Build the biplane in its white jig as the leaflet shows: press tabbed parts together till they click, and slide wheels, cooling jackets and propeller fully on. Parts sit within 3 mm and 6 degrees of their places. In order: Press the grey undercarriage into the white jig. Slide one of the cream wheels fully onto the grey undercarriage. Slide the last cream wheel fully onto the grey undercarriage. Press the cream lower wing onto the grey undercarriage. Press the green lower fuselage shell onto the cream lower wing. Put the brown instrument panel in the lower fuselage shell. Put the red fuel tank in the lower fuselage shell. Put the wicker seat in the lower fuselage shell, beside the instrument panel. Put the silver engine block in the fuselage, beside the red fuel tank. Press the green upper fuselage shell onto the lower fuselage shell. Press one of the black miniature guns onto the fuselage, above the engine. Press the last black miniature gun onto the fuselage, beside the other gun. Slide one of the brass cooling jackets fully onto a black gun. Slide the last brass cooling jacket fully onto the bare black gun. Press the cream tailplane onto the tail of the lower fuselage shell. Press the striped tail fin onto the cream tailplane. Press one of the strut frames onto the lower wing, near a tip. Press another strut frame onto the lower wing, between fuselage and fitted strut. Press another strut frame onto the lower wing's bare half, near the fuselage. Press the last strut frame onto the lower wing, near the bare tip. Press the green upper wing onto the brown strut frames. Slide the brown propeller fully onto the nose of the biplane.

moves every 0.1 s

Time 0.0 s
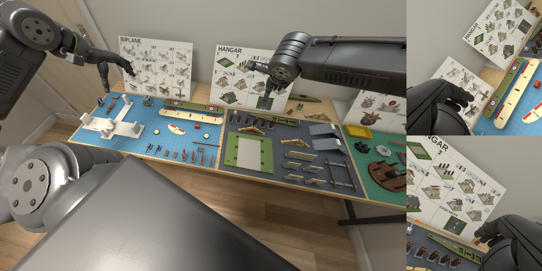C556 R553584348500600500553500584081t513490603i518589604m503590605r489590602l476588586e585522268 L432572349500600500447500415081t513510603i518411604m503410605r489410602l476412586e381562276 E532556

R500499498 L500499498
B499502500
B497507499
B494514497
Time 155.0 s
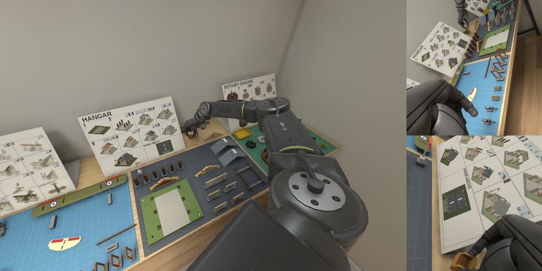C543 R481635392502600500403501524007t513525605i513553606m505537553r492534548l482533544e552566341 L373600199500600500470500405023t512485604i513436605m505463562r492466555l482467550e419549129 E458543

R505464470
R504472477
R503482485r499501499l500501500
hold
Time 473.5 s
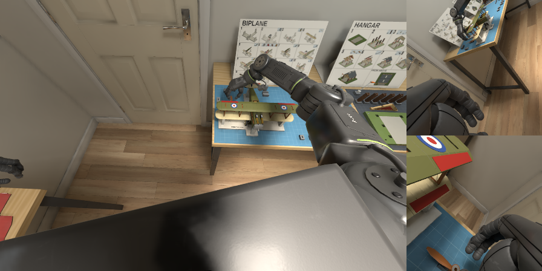C561 R536641380500600500400500504021t513523604i520556605m505557605r492534555l482533550e578576314 L375594270500600500426500432014t512474604i520447605m505447605r492466555l482467550e380537188 E488562

R501502499
hold
R501502499
R501502499
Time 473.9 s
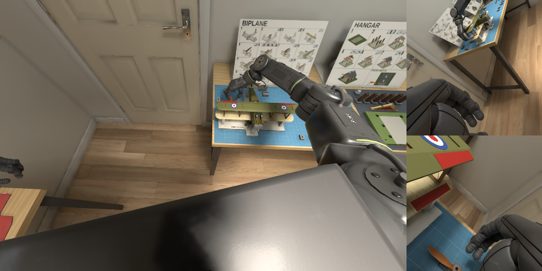C561 R536641380500600500400500504024t513521604i519557605m505557605r492534556l483533550e577577314 L375594270500600500426500432014t512474604i520447605m505447605r492466555l482467550e380537188 E488562

R501503499
R500503499
R500504499
R500506499
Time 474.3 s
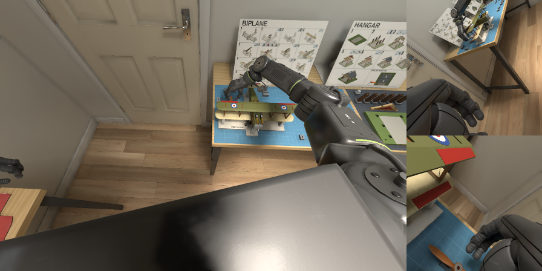C561 R536642380500600500400500504024t513521604i519557605m505557605r492534556l483533550e577577314 L375594270500600500426500432014t512474604i520447605m505447605r492466555l482467550e380537188 E488562

R501511499
R501515499
R501516499
R501515499
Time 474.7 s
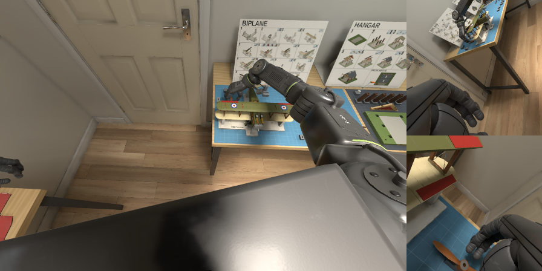C561 R536646380500600500400500505024t513521604i519557605m505557605r492534556l483533550e574579314 L375594270500600500426500432014t512474604i520447605m505447605r492466555l482467550e380537188 E488562

R500510499
hold
hold
R501500499
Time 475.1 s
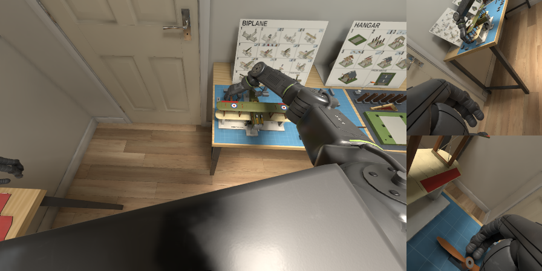C561 R536649380500600500400500504024t513521604i519557605m505557605r492534556l483533550e572580314 L375594270500600500426500432014t512474604i520447605m505447605r492466555l482467550e380537188 E488562

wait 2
Rt500504500i500496500m500495500
hold
Rt500504500m500495499
Rt500503500i500496500m500494499
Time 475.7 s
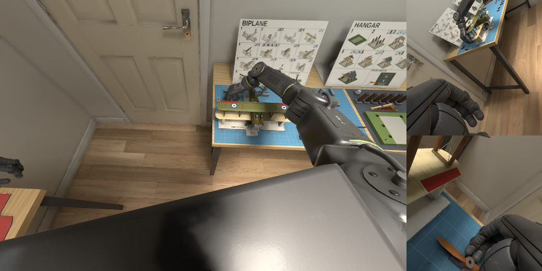C561 R536649380500600500400500504017t513524604i520554605m505553605r492534556l483533550e572580314 L375594270500600500426500432014t512474604i520447605m505447605r492466555l482467550e380537188 E488562

Rt500503500m500495500
Rt500503500i500496500
Rt500504500i500496500m500496500
Rt499499500i500496500m500501500
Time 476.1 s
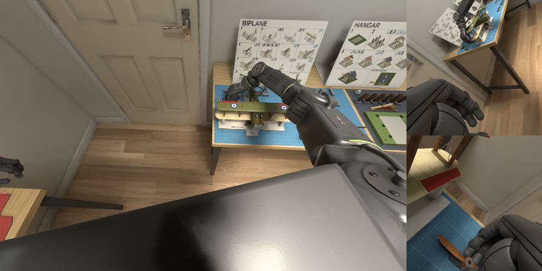C561 R536649380500600500400500504009t513527604i520549605m505548605r492534556l483533550e572580314 L375594270500600500426500432014t512474604i520447605m505447605r492466555l482467550e380537188 E488562

Rt500501500i501500500m500499500
Rt500506498i500499499m500497498r499500499
Rt501511497i499498499m500495498r499500497l500500498
Rt501508498m500496499
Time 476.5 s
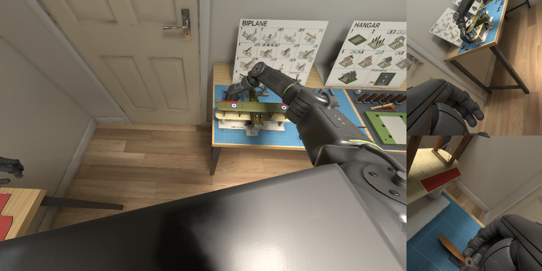C561 R536649380500600500400500504008t513528604i520549605m506548605r491534555l482533549e572580314 L375594270500600500426500432014t512474604i520447605m505447605r492466555l482467550e380537188 E488562

Ri499496499l500500498
Rm499496498r500500498l500500498
R501497499t500506498r500500498
R501493499t500507498r500500498l501501498
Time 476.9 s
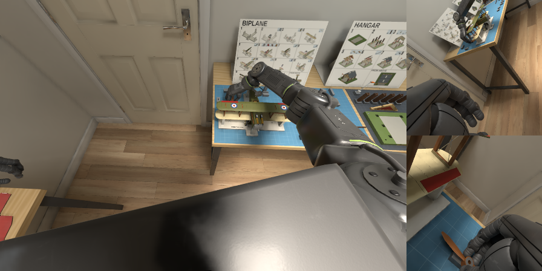C561 R536649380500600500400500504007t514528604i520549605m505547605r491534552l482533547e572580314 L375594270500600500426500432014t512474604i520447605m505447605r492466555l482467550e380537188 E488562

R501485499m500497499r500500498l501501498e510491500
R501477499r500500498e514487500
R501467498i499495498r500501498l500500498
R500458496r500501498
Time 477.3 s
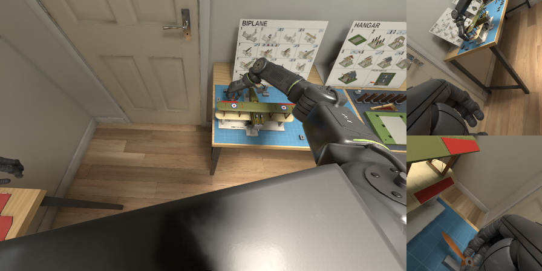C561 R536643380500600500400500505007t514528604i520549605m505547605r492534550l482534544e577577314 L375594270500600500426500432014t512474604i520447605m505447605r492466555l482467550e380537188 E488562

R499449495t499508497l500501499
R499443493t499509497m500496498r500501498l500501499
R499440490
R498440486r500501499e525474494
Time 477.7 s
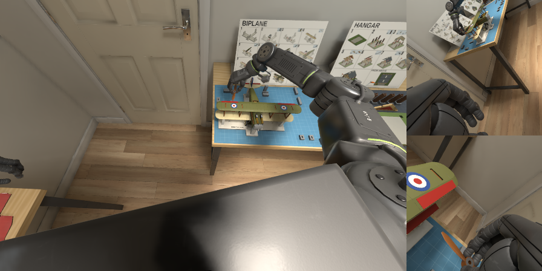C561 R535626379500600500400500505007t513528604i520549605m505547605r492535547l482535543e585570313 L375594270500600500426500432014t512474604i520447605m505447605r492466555l482467550e380537188 E488562

R497447479e526476491
R494457469
R493469466
R494479470
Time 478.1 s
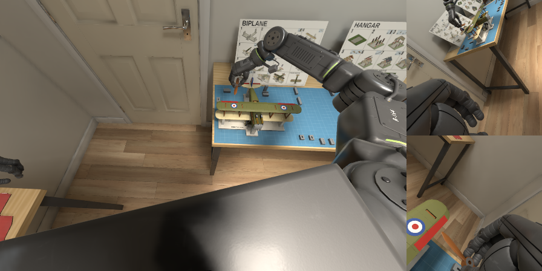C561 R533611371500600501400500505007t513528604i520549605m505547605r492536547l482535543e594563309 L375594270500600500426500432014t512474604i520447605m505447605r492466555l482467550e380537188 E488562

R497488479
R499494488
hold
hold
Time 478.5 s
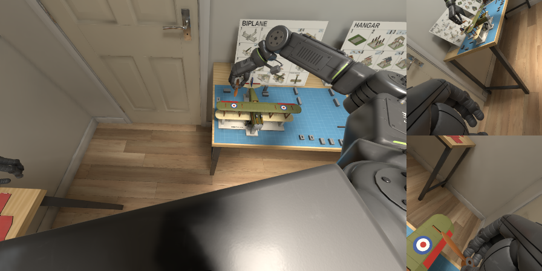C561 R532608366500600500400500505007t513528604i520549605m505547605r492536547l482535543e597562307 L375594270500600500426500432014t512474604i520447605m505447605r492466555l482467550e380537188 E488562

hold
hold
B496501496
B485502483
